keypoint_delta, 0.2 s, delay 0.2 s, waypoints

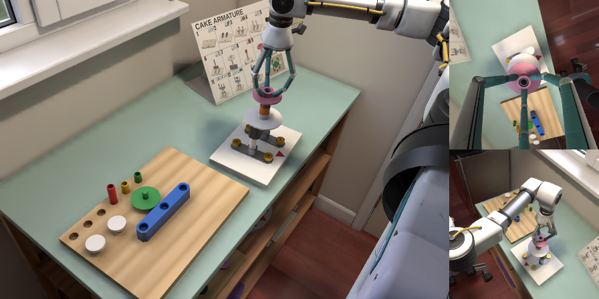R 163 593 879, 0 100 0, 7 0 -100, 28, tips 0 -21 198, 17 10 198, -18 10 199. Base. Camera 830, 5 69 73, 100 -7 0

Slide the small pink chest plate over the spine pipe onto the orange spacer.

R500535500501500487499500515t500509498i487494496m514493495
